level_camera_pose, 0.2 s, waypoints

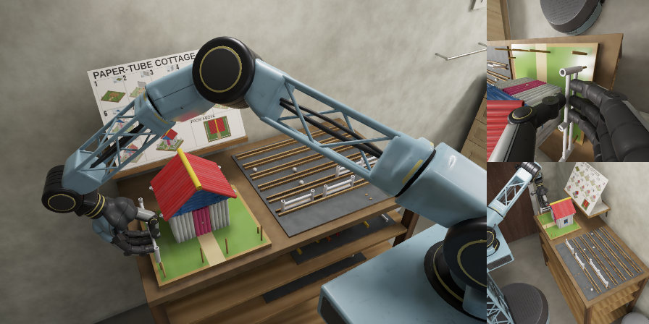R -285 767 655, 49 85 20, -77 53 -36, 3, tips 0 -15 176, 30 11 179, 0 11 178, -30 11 178. Base. Camera 870, -2 62 79, 100 3 0
R429692414549585520423553464003t500500500i500500500m500500500r500500500 B500500500

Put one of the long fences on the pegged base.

R429692414549584521423554465000t500514494i500492497m500494498r500493497
